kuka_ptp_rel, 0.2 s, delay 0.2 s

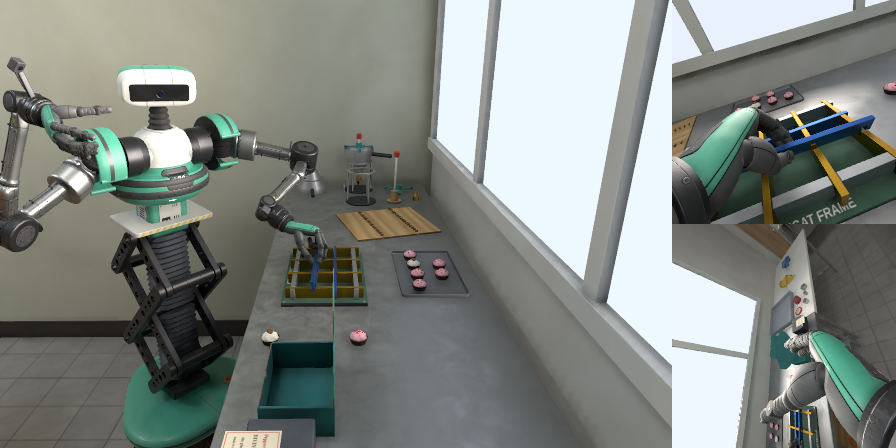R joints 35 59 34 127 75 -89 120, 425 -341 496, 68 73 -4, 66 -63 -40, 96, tips 15 -12 123, 21 106 124, 4 106 125, -13 107 122, -28 104 102. L joints 82 46 -100 113 12 -83 131, 565 155 59, 51 -12 -85, -69 -65 -31, 3, tips 15 -38 124, 23 -56 125, 7 -56 125, -10 -43 56, -22 -42 51. Torso joints 272. Base. Camera 1518 -777 660, -64 69 -35, 73 68 0

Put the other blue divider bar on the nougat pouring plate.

L: PTP_REL {A1 -0.45, A2 -0.03, A3 -0.16, A4 -0.09, A5 -0.51, A6 0.06, A7 0.33}
L: GRIP(0.0)
